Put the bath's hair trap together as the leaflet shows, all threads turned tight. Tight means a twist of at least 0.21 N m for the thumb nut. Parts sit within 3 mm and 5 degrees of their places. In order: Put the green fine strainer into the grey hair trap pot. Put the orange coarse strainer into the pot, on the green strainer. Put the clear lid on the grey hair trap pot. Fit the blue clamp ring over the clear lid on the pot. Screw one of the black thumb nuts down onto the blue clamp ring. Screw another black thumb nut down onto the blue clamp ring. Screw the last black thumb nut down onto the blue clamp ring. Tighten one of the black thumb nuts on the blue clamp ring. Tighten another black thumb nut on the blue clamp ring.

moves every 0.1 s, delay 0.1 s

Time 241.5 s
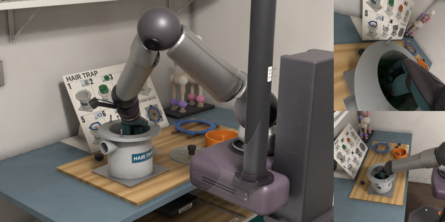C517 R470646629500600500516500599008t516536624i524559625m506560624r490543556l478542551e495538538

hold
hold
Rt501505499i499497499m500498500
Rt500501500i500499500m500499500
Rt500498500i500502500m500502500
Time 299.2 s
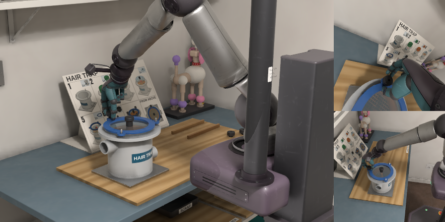C517 R454621644501600499449501586036t515521624i524572626m506572625r490540566l479540559e513518564

R501496499501464501500e546482557
R501496500501465501500l500499501e542489555
R501497500500466501500
R501496501500466501500
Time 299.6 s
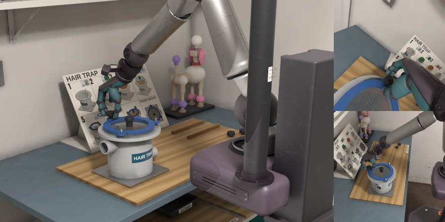C517 R454621644501600500420501560036t515521624i524572626m506572625r490540566l478539560e526514581

R501497500500461501500
R501498500500455501500
R500498500499448501500
R500497500499440501500e514523555
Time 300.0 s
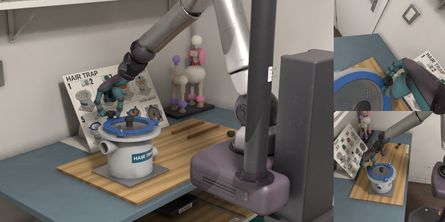C517 R454620644501600501402501518036t515521624i524572626m506572625r490540566l478539560e536516598

R500498499499433501500
R501499499499429501500
R502499499499428501500
R503500500499428500500
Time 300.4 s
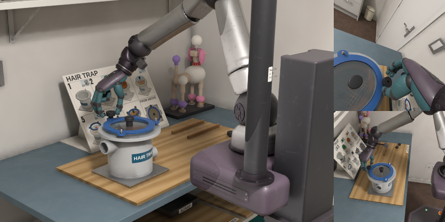C517 R453620644500600501415500447036t515521624i524572626m506572625r490540566l478539560e536526614

R503500500499427500500
R503501499500427499500
R503501499500427499500e451547517
R503501499500427498500
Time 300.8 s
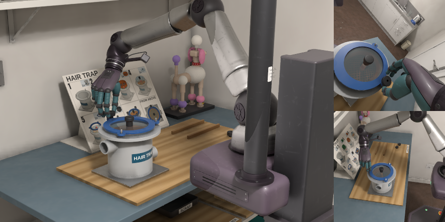C517 R453619644498600501479500402036t515521624i524572626m506572625r490540566l478539560e526540625

R503501499500427498500
R502501499501427498500
R502500499501433498500
R501500498501452498500
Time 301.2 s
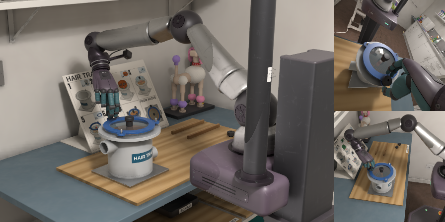C517 R454620644498600500554501416036t515521624i524572626m506572625r490540566l478539560e512550623

R501499498500473498500
R501500499500489498500
hold
hold
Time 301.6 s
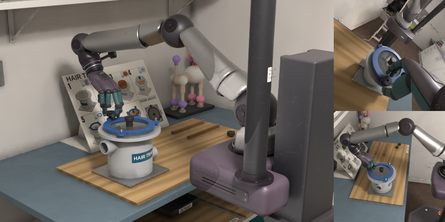C517 R454620644499600500572500431036t515521624i524572626m506572625r490540566l478539560e508551621

Rt500501500i500497500m500499500
Rt500505500i500493500m500495500
Rm500495500
Rt500504500i500495499m500495500
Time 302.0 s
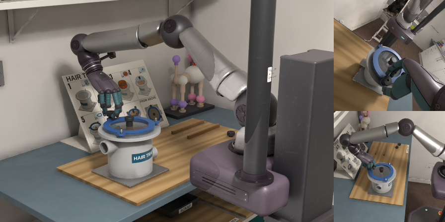C517 R454620644500600500572500431028t515525624i524566626m506568625r490540566l478539560e508551621

Rt500504500m500496500
Rt500501500i500497500m500499500
Rt500506499i499495499m500498499r500500499l501501499
Rt500511497i499492498m500496498r500500497l501500497
Rt501514496i499492497m500495497l501500497
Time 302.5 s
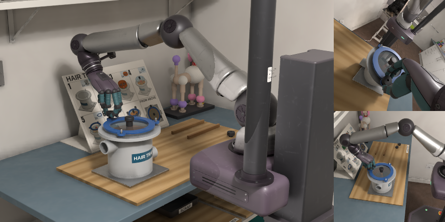C517 R454620644500600500572500431023t515527624i524565626m506564625r490540565l479539558e508551621

R502499499500505500500t501515496i499490497m500495498r500500497l501500497
R502499500501512500500r500500497l501500497
R502498500501528500500
R502499500501546500500r500500497l500500498
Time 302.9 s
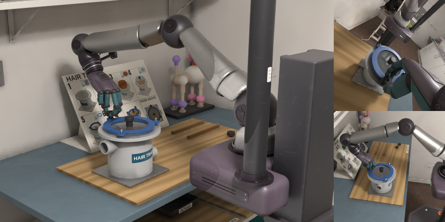C517 R454620644500600501564500423021t514527624i524564625m506563624r490540561l479539555e509551622

R502499500500561500500t503509498i499493499m500498500l500500498
R501499500500569500500t504510498r500501497l500501498
R501498500500572501500t504512497i498493498m500497499l500501498
R501499500500573501500t505514497i498492498r500501498
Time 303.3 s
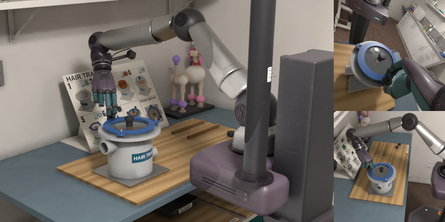C517 R454620644501600501501501400021t514527624i524563626m506563624r490541558l479540552e520544625

R501499500500573501500t504513497r500501499l500501499
R501499500500573501500t504512497i499493498r500501499e539453473
R501499499500573501500m500498500l500501499
R502499499500573501500t504511498r499501499
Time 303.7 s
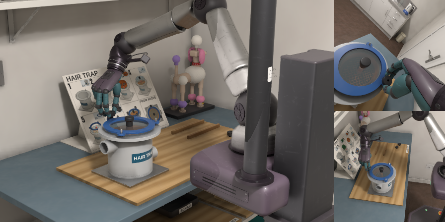C517 R453620644501600501429502429022t514526624i524563626m506563624r490542557l478541551e533530618

R502499499501573501500i499494498m500499500
R502499499501573501500t505510498r500501499
R502499499501567501500t505509498i499495499
R502499499501559501500t505508498m499500500r500501500
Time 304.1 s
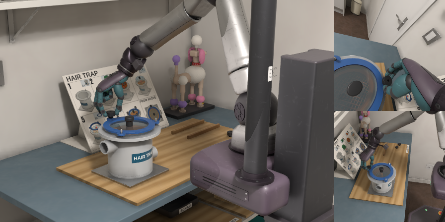C517 R454620645502600500400502501022t514526624i524563626m506563625r490543556l478541551e537518603

R502500499501552501500i499495499l500500501
R501500499502547501500r500500501
R501499498502543500500t505508498i499494498m500498499e468495446
R501499498501540500500t504511498i499492498
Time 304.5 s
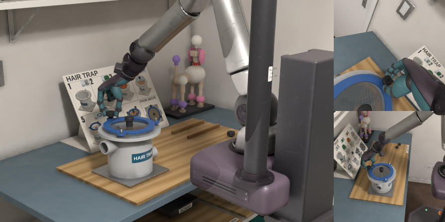C517 R454620645501600500415501553022t515527624i524564626m506563625r490543557l478541551e530514586

R501499498501539500500t505513497i498491497m500496499e462505445
R501499498501541500500t505514496i498490497r500500499e457511442
R500500499501545500500
R500499499502548499500t504512497l500500499e448527437
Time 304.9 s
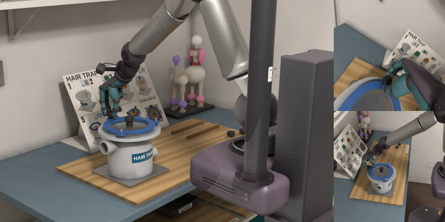C517 R454620645500600499447501585021t515528624i524564626m506563625r490543556l478541552e518516570

R500499499502555499500
R500498499502562499500t504514497e442547447
R500498499502568499500
R500498499502571499500
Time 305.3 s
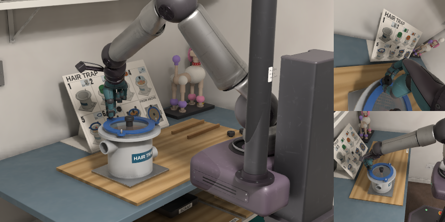C517 R454620644500600499508501600021t515527624i524564626m506562625r490543556l478541551e501528553

R500498499502572499500t504512497i499492498m500498499
R500499499502572499500t504511497i499493498m501499499
R501499499501572499500t504509498m501500499
R501499499500573500500t505508498i499494498
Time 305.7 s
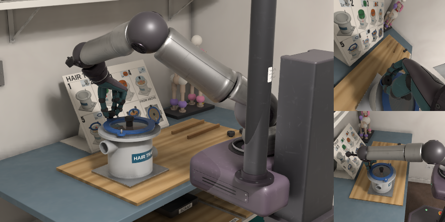C517 R454620644500600501576500564022t514527624i524564626m506563625r490543556l478541551e485546554

R501499499500573500500t505509498i499493498m500498499
R501499499500571500500t505511497i499492498m500496499
R501499500499554499500t505514496i498490497
R502498500499533499500m500495498
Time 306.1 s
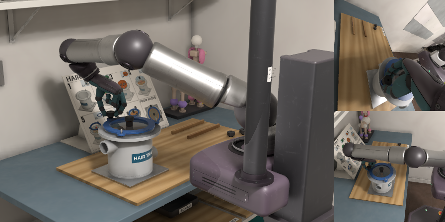C517 R454620644500600502600500494021t515528624i524565626m506564625r490543556l478541551e479557572

R502498500i498489497
hold
hold
hold
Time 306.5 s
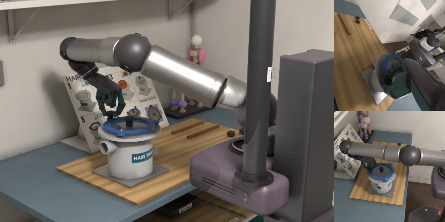C517 R454620644500600501598500481021t515528624i523564626m506563624r490543556l478541551e479559576

R502499500500495500500t503508498i499494498m500498499
R502499500500487500500t501501500i500499500m500499500
R502499501500469500500t500498500i500502500m500502500
R502499501500451500500t500497500i500504500m500504500
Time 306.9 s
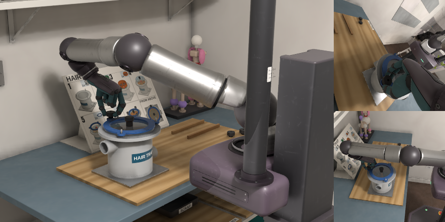C517 R454620644500600501600500493024t516526624i523566626m506564625r490543556l478541551e479557573

R501499501500438499500t500495500i500508500m500507500r500499502l500499501
R501498500500431499500t500495500i500507499m500507500r500497503e520466443
R501498499500429499500t500498500i500503499r500498506l500499504
R501498499500428499500m500502501l501499503
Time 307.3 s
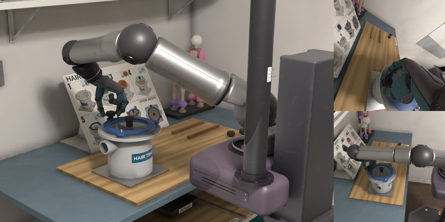C517 R454620645500600500581500559036t515521624i523573625m506572625r490540559l478540552e484547556

R501499499500429499500i500499500r500500503l501499506
R501500499501429499500r500500502
R501500499501429500500r500500502
R501501498500429500500r500500502l500500502
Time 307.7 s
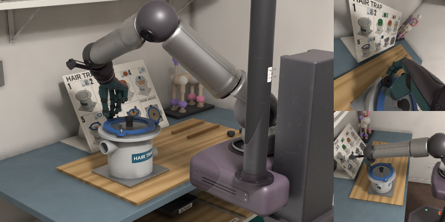C517 R454620645501600500516500599036t515521624i523572625m506572625r490540563l478539558e498531551

R501500499500435500500r500500502
R501499499500442501500r500500502l501500501
R500497499501449501500e552471557
R500496499501454502500e548479556
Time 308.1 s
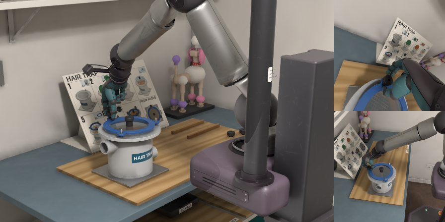C517 R454621644502600499451502587036t515521624i523572625m506572625r490540566l479539559e516517568

R500496499501458501500e544487554
R501496500500460501500e541493553
R501497501500460501500e537498552
R501496501499458501500
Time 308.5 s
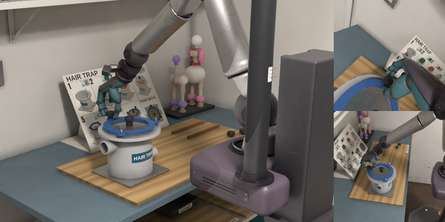C517 R454621644502600501418501557036t515521624i523572625m506572625r490540566l479539559e528514584

R500497500499456501500
R500497500499451502500
R500497499499443502500
R500497500498436502500
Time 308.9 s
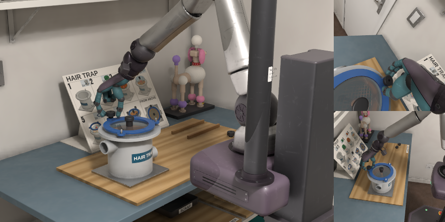C517 R454621644502600501400502509036t515521624i523572625m506572625r490540566l479539559e537517600

R501497500498431501500
R501498500498430501500
R502498500498429500500
R503499500498429500500
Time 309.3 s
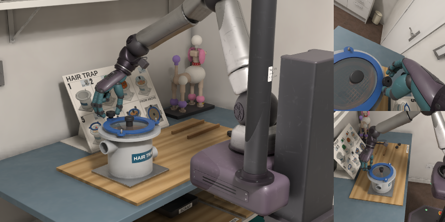C517 R453620644500600502422501438036t515521624i523572625m506572625r490540566l479539559e536528618

R503499500499429499500
R503500500499429499500
R503500500499429499500
R503500500499429498500
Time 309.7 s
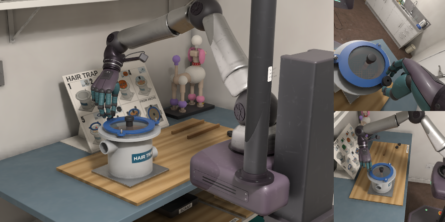C517 R454620644499600501488501401036t515521624i523572625m506572625r490540566l479539559e525543626

R502499499499429498500
R502499499499437498500
R502499499499457498500
R502499499
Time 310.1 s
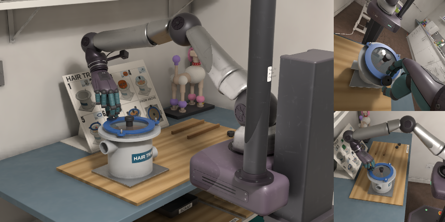C517 R454620644500600500555500416036t515521624i523572625m506572625r490540566l479539559e512551625

R502499499500492499500
hold
hold
Rt500503500i500497500m500496500
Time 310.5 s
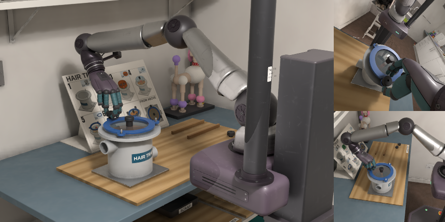C517 R454620644501600500561500421036t515521624i523572625m506572625r490540566l479539559e510552624

Rt500505500i500496500m500495500
Ri500496500m500495500
Rt499504500i500496500m500495500
Rt499499500i500496500
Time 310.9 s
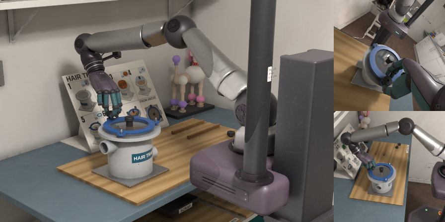C517 R454620644501600500561500421027t515525624i523567625m506566626r490540566l479539559e510552624

Rt500503499i500499500m500499499
Rt501508498i500499499m500498498r500501498l500500498
Rt501510498i500498499m500498498r500500497
R502499500500501500500t500508498i500499499l501500497
R502499500500518501500t500508499i500498500r500500497
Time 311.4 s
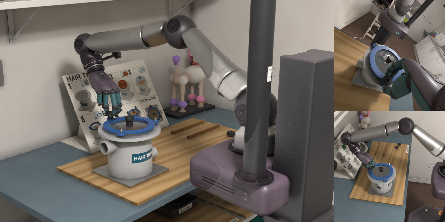C517 R454620644501600500561500420023t515527624i524565625m506564624r490540563l479539557e510552624

R502499500500540501500t501509498m500498500r500500497l501500498
R501499500500559501500t501511497i499497499m500497499l500500498e534480509
R502498500500569501500t503512497i499496499m500496499r500500497l500500498
R501498499499572500500l500500498
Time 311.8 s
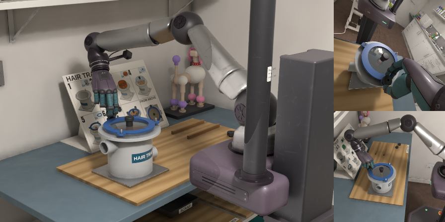C517 R454620644500600501515501401022t514528624i523565625m506564624r491540560l479539555e519547626

R501498499499574501500t503513497i499494499m500495499r499501497l500501498
R501498499499574501500l500501498
R501498499499575501500
R501499499500574501500i500496499r500501499l500501499
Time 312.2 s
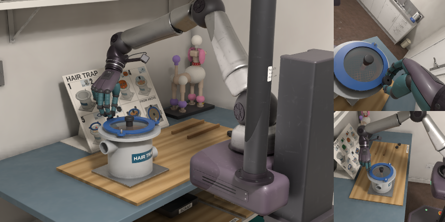C517 R453620644501600501440501420022t514527624i523564625m507563624r490541557l479540552e533533622

R501499499500574501500
R502499499500574501500
R502499499500574501500t505515497i499496499r500501499l500501499
R502499499500568501500
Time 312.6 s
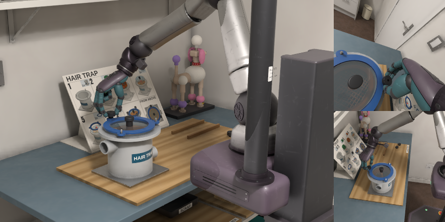C517 R454620645501600500401501488021t513527624i524564625m507563624r490542557l478541552e539520607

R501499499500559501500
R501499499501552501500
R501499499501547501500e468491444
R500499499501543501500
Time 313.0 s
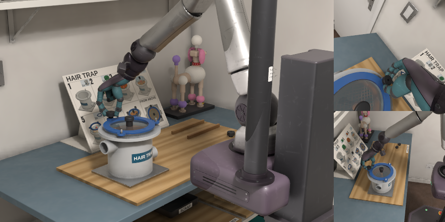C517 R454620645501600500412501547021t514528624i523565625m507563625r490542556l478542551e532514590

R500499499501541501500e462501446
R500499499500540500500
R500500499501542500500e457512444
R500499499501546500500
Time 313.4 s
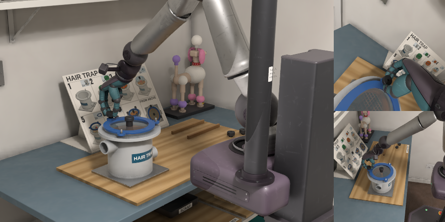C517 R454620645501600499440501580021t515528624i523565625m507563625r490542556l478542551e521515573

R500499499502551500500
R500499500502559500500
R500498500502565500500e441548452
R500498500502570500500
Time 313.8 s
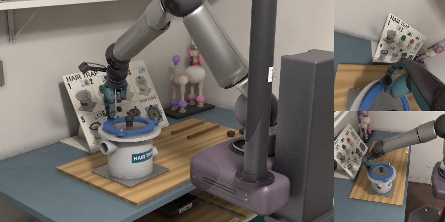C517 R454620644500600499496501600021t515528624i523565625m507563625r490542556l478542551e504525555

R500498500502573500500
R500499500501574500500
R500499500501574500500
R501499500500573500500
